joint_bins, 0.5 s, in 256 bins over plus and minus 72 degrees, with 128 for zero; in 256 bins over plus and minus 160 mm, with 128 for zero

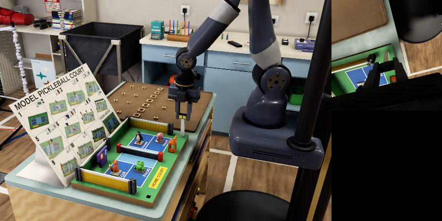R joints -17 24 118 1 37 108, 354 93 113, 0 1 -100, -100 4 0, 31. Torso joints 441. Base. Camera 120 1118 656, 25 -86 -44, -96 -29 1

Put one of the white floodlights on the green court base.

128 132 129 128 123 128 0 128 128 128 128
